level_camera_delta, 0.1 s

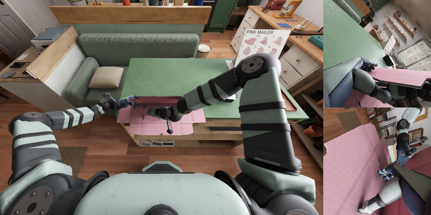R -25 579 315, 8 91 40, -97 -2 25, 81, tips 13 -10 103, 17 90 104, 3 90 105, -11 90 102. L -119 493 348, 89 -16 -43, -46 -28 -84, 81, tips 13 11 103, 18 -88 105, 3 -89 106, -9 -90 102. Base. Head 0 57. Camera 1442, 0 84 54, 100 0 0

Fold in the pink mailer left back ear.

R503506500499500497500t502501501i504494502m500500500 L500503499498500500500t500500500i500499500m500500500r497503501 B500500500
